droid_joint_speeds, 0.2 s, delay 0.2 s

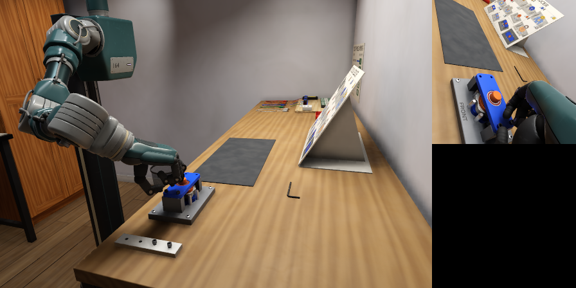R joints 25 44 11 62 79 -86 -73, 540 -445 60, 11 14 -98, 65 74 18, 5, tips 18 33 107, 18 61 108, 6 43 74, -10 40 66, -21 39 60. Torso joints 712. Base. Camera 832 -896 318, -35 89 -30, 94 35 -6

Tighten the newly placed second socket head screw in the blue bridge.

[0.00, 0.00, 0.00, -0.01, 0.00, 0.01, -0.01, 0.95, 0.000, 0.000, 0.000, 0.000, 0.000, 0.000, 0.000, 0.000, 0.000, 0.000, 0.000, 0.000, 0.000, 0.000, 0.000, 0.000, 0.000, 0.000, 0.00]
